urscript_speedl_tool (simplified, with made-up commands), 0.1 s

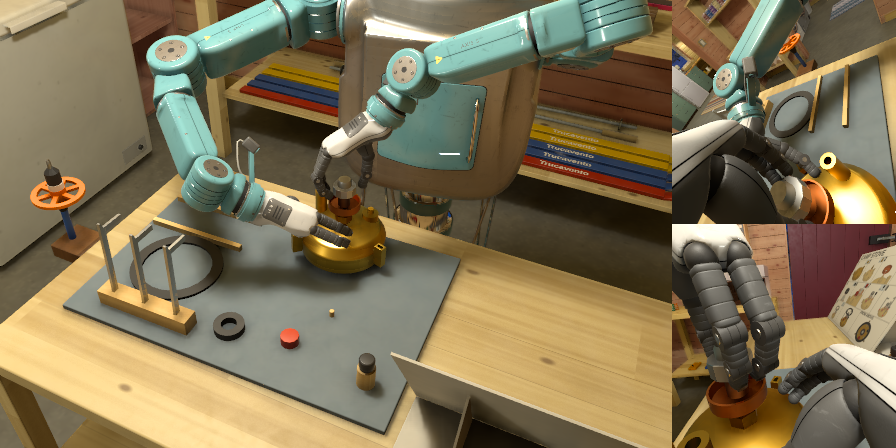R -4 704 851, 56 66 49, 71 -9 -70, 66, tips 15 6 124, 21 87 125, 4 88 126. L 24 640 882, 1 100 0, 95 -1 31, 48, tips 15 -15 125, 21 -78 125, 4 -78 126. Base. Camera 792, 1 64 77, 100 -1 0

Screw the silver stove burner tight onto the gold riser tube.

right: speedl(in_tool([0.000, 0.000, 0.000, 0.00, 0.00, 0.00]), a=5)
right: rq_move(81)
right: set_thumb([0.000, 0.000, 0.000])
right: set_index([0.000, 0.000, 0.000])
right: set_middle([0.000, 0.000, 0.000])
left: speedl(in_tool([-0.001, -0.008, 0.001, 0.01, -0.03, -1.99]), a=5)
left: rq_move(128)
left: set_thumb([0.000, 0.000, 0.000])
left: set_index([0.000, 0.000, 0.000])
left: set_middle([0.000, 0.000, 0.000])
set_base([0.000, 0.000, 0.00])
